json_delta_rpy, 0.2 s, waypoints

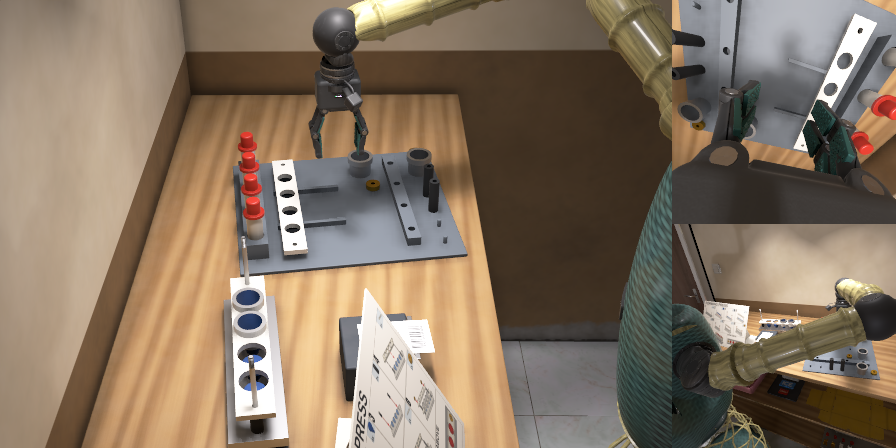R 775 -307 161, 0 1 -100, 88 48 0, 68. Base. Camera 200 1129 1088, 31 -75 -59, -93 -37 -2

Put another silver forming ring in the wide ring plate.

{"arm": {"position": {"x": 2.3, "y": -51.5, "z": -9.8}, "rotation": {"roll": 0.0, "pitch": 0.0, "yaw": 0.5}}, "base": {"forward": 0.1, "left": 0.0, "turn_left": 0.0}}
